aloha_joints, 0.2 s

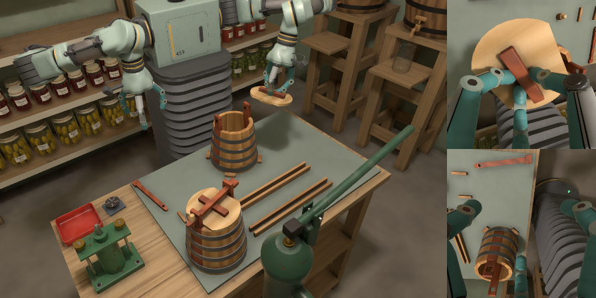R joints 102 61 -79 124 -121 131 38, 380 -288 289, 0 0 -100, -94 34 0, 109, tips 0 -63 147, 54 31 147, -55 31 147. L joints 105 40 -91 106 -100 93 -19, 486 115 290, 6 -30 -95, 53 -80 28, 19, tips 0 20 146, 13 -10 144, -13 -10 144. Torso joints 380. Base. Camera 1245 -475 856, -67 35 -65, 49 87 -4
[1.840, 0.694, -1.583, 1.842, -1.753, 1.631, -0.339, 0.13, 0.000, 0.020, 0.146, 0.013, -0.010, 0.144, -0.013, -0.010, 0.144, 1.773, 1.059, -1.376, 2.163, -2.106, 2.282, 0.671, 0.77, 0.000, -0.063, 0.147, 0.054, 0.031, 0.147, -0.055, 0.031, 0.147, 0.380, 0.000, 0.000, 0.000]

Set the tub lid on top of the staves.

[1.791, 0.613, -1.513, 1.949, -1.746, 1.516, -0.397, 0.03, 0.000, 0.014, 0.143, 0.010, -0.006, 0.143, -0.011, -0.006, 0.143, 1.773, 1.059, -1.376, 2.163, -2.106, 2.282, 0.672, 0.77, 0.000, -0.063, 0.147, 0.054, 0.031, 0.147, -0.055, 0.031, 0.147, 0.380, 0.000, 0.000, 0.000]
